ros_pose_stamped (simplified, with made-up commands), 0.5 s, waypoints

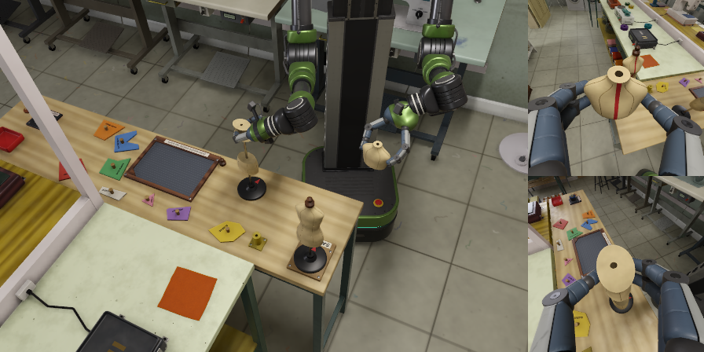R 520 -403 303, -57 -58 -58, -72 70 0, 32, tips 0 -25 144, 12 24 146, -12 24 146. L 685 -22 375, 65 -56 -52, -65 -76 0, 67, tips 0 42 145, 12 -43 146, -12 -41 146. Base. Camera 1534 -205 1338, -62 -9 -78, -5 100 -8
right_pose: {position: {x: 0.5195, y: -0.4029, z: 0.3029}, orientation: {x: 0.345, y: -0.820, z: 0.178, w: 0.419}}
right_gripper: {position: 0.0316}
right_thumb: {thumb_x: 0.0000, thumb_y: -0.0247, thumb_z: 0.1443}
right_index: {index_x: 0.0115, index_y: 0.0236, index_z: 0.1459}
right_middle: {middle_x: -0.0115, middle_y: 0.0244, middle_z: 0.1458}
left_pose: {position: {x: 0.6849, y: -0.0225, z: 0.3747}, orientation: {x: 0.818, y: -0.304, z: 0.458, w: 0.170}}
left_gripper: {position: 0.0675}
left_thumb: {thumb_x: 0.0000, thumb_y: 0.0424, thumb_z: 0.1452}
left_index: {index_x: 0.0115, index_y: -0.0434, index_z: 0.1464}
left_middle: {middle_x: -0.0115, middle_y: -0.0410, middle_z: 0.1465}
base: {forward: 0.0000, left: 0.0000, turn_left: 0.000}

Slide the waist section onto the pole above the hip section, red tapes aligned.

right_pose: {position: {x: 0.5197, y: -0.4022, z: 0.2143}, orientation: {x: 0.340, y: -0.823, z: 0.180, w: 0.419}}
right_gripper: {position: 0.0168}
right_thumb: {thumb_x: 0.0000, thumb_y: 0.0049, thumb_z: 0.1319}
right_index: {index_x: 0.0115, index_y: -0.0029, index_z: 0.1352}
right_middle: {middle_x: -0.0115, middle_y: -0.0037, middle_z: 0.1344}
left_pose: {position: {x: 0.6847, y: -0.0225, z: 0.3749}, orientation: {x: 0.818, y: -0.304, z: 0.458, w: 0.170}}
left_gripper: {position: 0.0525}
left_thumb: {thumb_x: 0.0000, thumb_y: 0.0241, thumb_z: 0.1424}
left_index: {index_x: 0.0115, index_y: -0.0278, index_z: 0.1446}
left_middle: {middle_x: -0.0115, middle_y: -0.0258, middle_z: 0.1445}
